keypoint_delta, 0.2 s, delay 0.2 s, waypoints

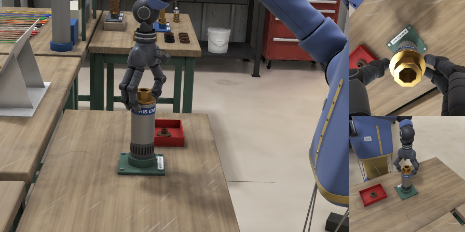R -64 539 1621, 1 100 0, -64 0 -77, 69, tips 0 -46 176, 15 44 178, -15 46 178. Camera 750, 2 34 94, 100 -5 0

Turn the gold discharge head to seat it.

R499477500444500517556500485t500504500i500496500m500496500
